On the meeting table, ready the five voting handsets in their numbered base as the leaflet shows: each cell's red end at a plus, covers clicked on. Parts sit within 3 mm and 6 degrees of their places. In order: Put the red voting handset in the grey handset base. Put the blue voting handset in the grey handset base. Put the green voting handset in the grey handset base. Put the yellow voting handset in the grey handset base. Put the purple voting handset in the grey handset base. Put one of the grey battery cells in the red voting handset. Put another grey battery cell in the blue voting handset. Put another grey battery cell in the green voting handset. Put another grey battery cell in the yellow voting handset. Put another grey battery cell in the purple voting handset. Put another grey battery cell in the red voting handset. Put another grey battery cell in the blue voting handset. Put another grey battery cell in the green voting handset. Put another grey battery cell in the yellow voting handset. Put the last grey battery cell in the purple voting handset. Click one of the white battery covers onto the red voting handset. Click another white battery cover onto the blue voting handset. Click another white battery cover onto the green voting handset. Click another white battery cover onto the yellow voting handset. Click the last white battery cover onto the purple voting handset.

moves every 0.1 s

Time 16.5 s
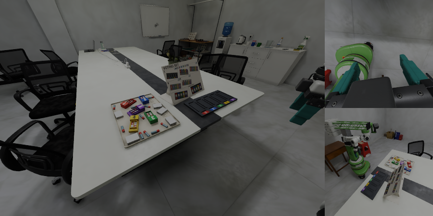C537 R621559322500600500569500573094e647516242 E453537

hold
R500498500
R500494500e500495500
R500489500e500489500
R500484500e500483500
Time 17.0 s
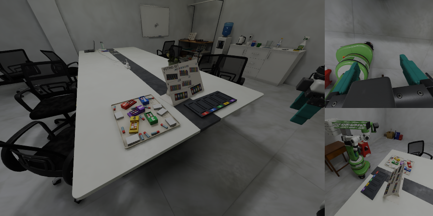C537 R621559322500600500569500573094e647516242 E453537

R500479500e500480500
R500474500e500477500
R500474500e500476500
R500475500e500476500
R500478500e500478500
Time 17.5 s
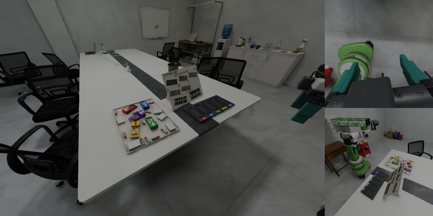C537 R621557322500600500569500573094e647516242 E453537

R500479500e500479500
R500479500e500479500
R500479500e500479500
R500479500e500479500
R500478500e500479500
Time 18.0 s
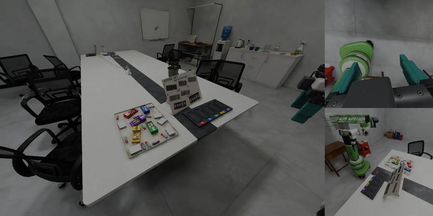C537 R621557322500600500569500573094e646515242 E453537

R500479500e500480500
R500481500e500481500
R500481500e500481500
R500480500e500480500
R500480500e500480500
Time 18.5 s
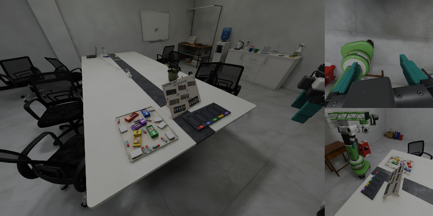C537 R621557322500600500569500573094e646516242 E453537

R500482500e500481500
R500482500e500482500
R500482499e500482500
R500481500e500481500
R500482500e500482500
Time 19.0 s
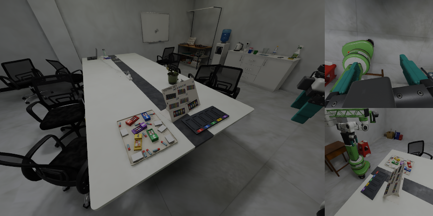C537 R621558322500600500569500573094e646516242 E453537

R500486500e501484499
R500492500e501491499
R500497500e500495501
hold
hold
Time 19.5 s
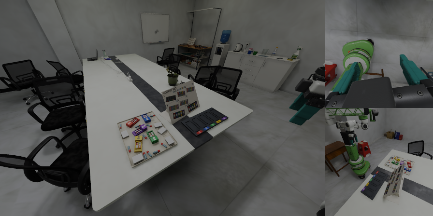C537 R621559322500600500569500573094e647516242 E453537

hold
hold
B501500499
B505498497
B511495493
B518493488
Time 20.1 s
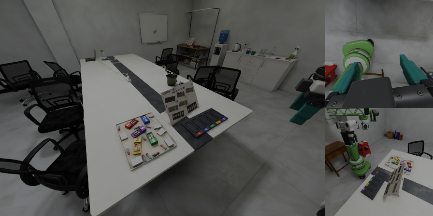C537 R621559322500600500569500573094e647516241 E453537

B524491485
R499500500 B529489481
B534486478
B539485475
B542484473
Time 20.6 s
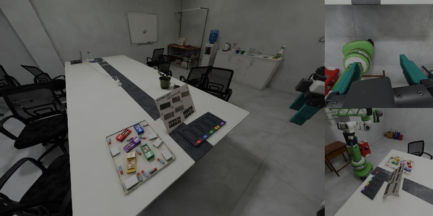C537 R621559322500600500569500573094e647516240 E453537

B543482472
B544482471
B544482471
B543483473
B541484474
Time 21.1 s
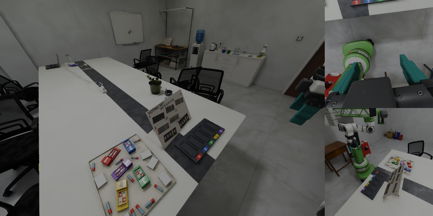C537 R621559322500600500569500573094e647516240 E453537

B537485476
B533487479
B528489482
B523491485
B516494489
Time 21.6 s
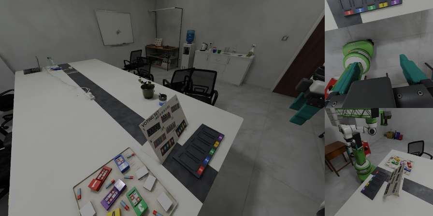C537 R621559322500600500569500573094e647516241 E453537

B509497494
hold
hold
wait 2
E500501
E502514
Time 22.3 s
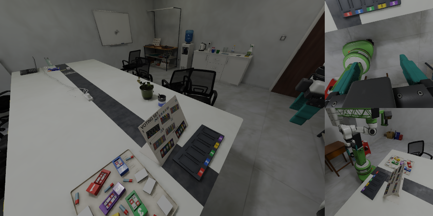C537 R621559322500600500569500573094e647516242 E453537

E507541
E512572
E516592
E516592
E512570
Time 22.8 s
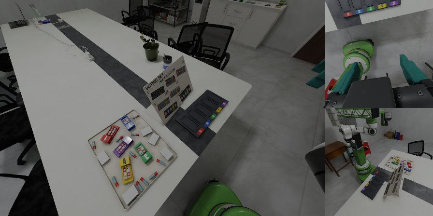C557 R626552321500600500573500569094e647508239 E457557

hold
hold
hold
hold
hold
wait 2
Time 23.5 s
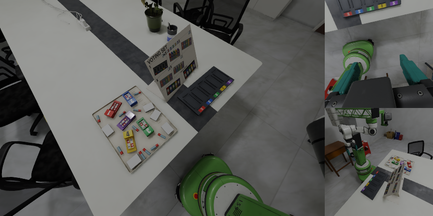C565 R628550321500600500574500567094e647506239 E458565

R490503502500498500500
R478508505500496500500
R462513509500493500500
R451517511500491500474
R444519513500489500500e500504537
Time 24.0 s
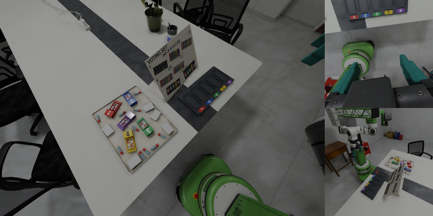C565 R613555325500600500568500574094e648508247 E458565

R442520513500487500500e498503542
R441520512500486500500e496505546
R441520511500486501500
R441520510500485501500
R441520510501484501500
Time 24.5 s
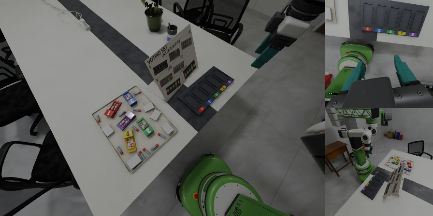C565 R585565331500600499549500587068e645512273 E458565

R441520510501483500500
R441520508500483500500e475510557
R441521507500483501500e470510555
R440521507500483501500
R440521506500482500500
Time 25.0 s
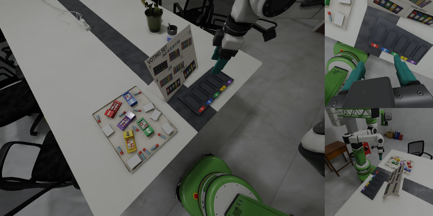C565 R554576335500600500520500598068e630518304 E458565

R440520504500481500500
R441520503501481501500
R441520502501481501500
R440520501500482500500
R440520499500482500500e444512532
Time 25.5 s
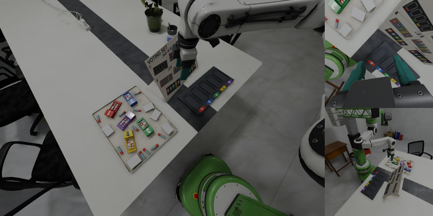C565 R518588337501600500482501598068e603526327 E458565

R441521497501481501500e444511526
R441520496501481501500
R441520494500481501500
R441520492500482501500
R441520489500482500500
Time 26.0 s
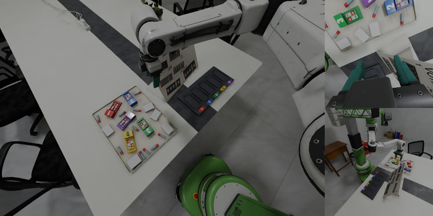C565 R490599335500600500452500588068e572533338 E458565

R441520487500482500500e440510504
R442520486501483501500e441508500
R443520485501484501500e443508496
R443520484500484501500
R442519484500484501500
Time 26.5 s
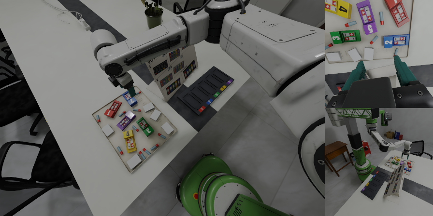C565 R458609328501600500427501569068e539538338 E458565

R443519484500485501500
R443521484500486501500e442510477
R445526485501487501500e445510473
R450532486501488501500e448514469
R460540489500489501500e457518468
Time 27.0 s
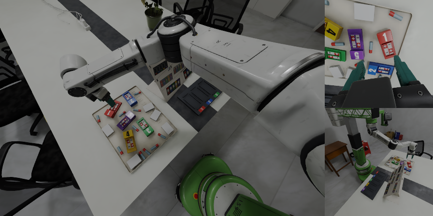C565 R426624318501600500411501545068e509545324 E458565

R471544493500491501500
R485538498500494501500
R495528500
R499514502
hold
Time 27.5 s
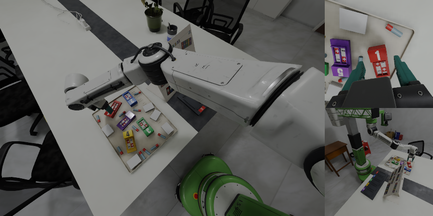C565 R418641316500600499407501536068e499553313 E458565

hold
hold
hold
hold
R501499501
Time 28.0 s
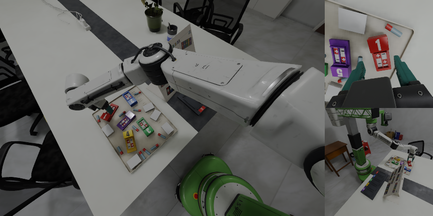C565 R418641316500600500407500536068e499553313 E458565

hold
hold
hold
R495500492500499500500
R491502485
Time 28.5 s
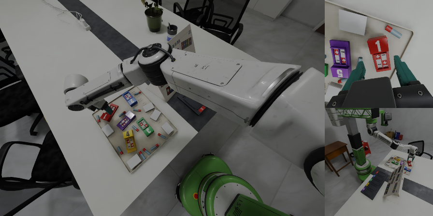C565 R417641314500600500406500535068e498553313 E458565

R491506483500499500500
R494509488
R497506494
R499502498
hold
hold
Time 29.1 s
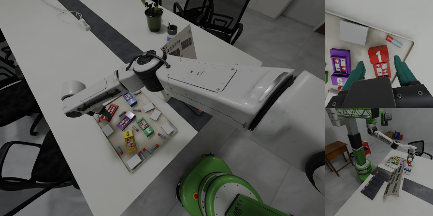C565 R414644310500600500406500535068e495555309 E458565

R500507500
R499515499
R500520499
R500519500501500500500
R500517500e494505489
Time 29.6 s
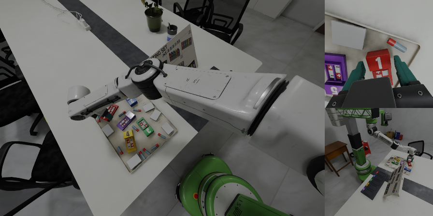C565 R414653310500600500406500535068e493559304 E458565

R500512500
R500506500
hold
hold
R500499500500500500471
hold
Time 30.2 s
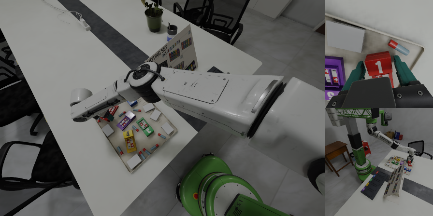C565 R414656310500600500406500535068e492560302 E458565

hold
hold
hold
hold
hold
hold
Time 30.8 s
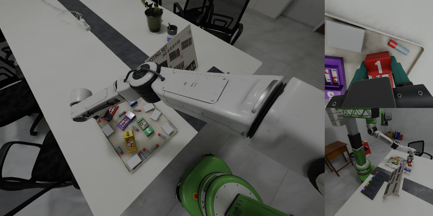C565 R414656310500600500406500535051e492560302 E458565

R500489500
R502476500
R511462502500503500500
R524456502500508500500e530480541
R540462504500514500500e543484544
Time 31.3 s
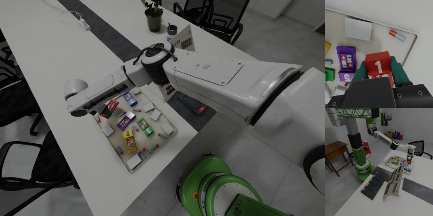C565 R421639311499600501409499542051e500554314 E458565

R553474504499519499500e553492540
R561487504499522499500e558501533
R563494505499525499500e560506526
R563499505499527500500e562510519
R564500506500528500500e563511513
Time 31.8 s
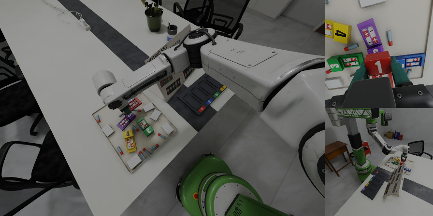C565 R453634313499600501436499577051e531554331 E458565

R564501508500530499500e564511508
R563501510499531499500e564510503
R562501512499531499500
R562500515500531499500
R561500517500532500500
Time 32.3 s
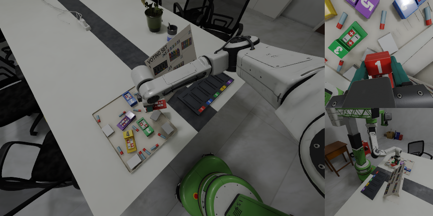C565 R486634320500600500488500599051e566560331 E458565

R560500519500531500500
R560500521499530499500e560500481
R559500523500530499500e556498478
R558500525500529499500e553497475
R557500526500527500500e548497473
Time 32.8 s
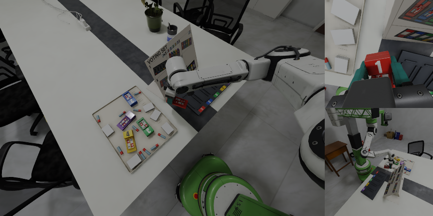C565 R518634332500600500542500591051e598561320 E458565

R557502527500525500500e543496472
R556506526500523500500e537497472
R551515524500520499500e528500475
R543523520500517499500
R526525513500510500500
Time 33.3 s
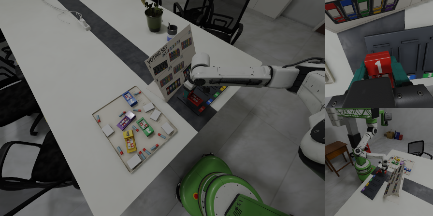C565 R542640343500600500571500571051e616561306 E458565

R511522505500504500500
R503513501
hold
hold
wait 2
R499504499
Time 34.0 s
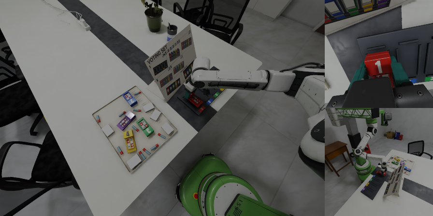C565 R545646344500600500573500568051e616563303 E458565

R499509499
R499511499
R500510499
R500509500501500500500
R500507500
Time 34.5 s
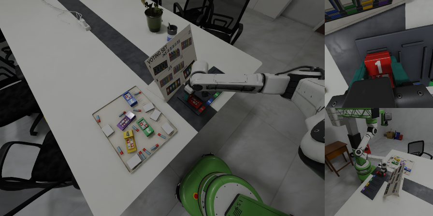C565 R545652344500600500573500568051e615566303 E458565

hold
R500501500
hold
hold
R500500500500500500511
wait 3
